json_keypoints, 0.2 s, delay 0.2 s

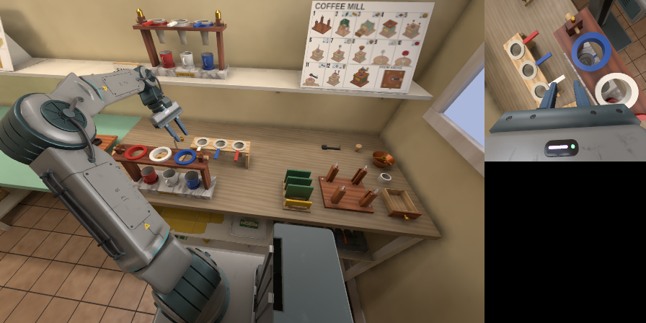R 241 -468 1092, -40 5 -92, 46 87 -15, 32. Base. Head -83 46. Camera -67 70 1533, 8 -69 -72, -99 -12 0
{"arm": {"points": [288.4, -474.2, 1201.6, 228.9, -490.4, 1095.5, 253.0, -445.2, 1087.7]}, "base": [0.0, 0.0, 0.000], "head": [-1.449, 0.800]}

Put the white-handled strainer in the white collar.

{"arm": {"points": [268.4, -506.2, 1200.1, 212.6, -505.5, 1090.7, 249.5, -469.6, 1084.5]}, "base": [-0.1, 0.0, 0.000]}
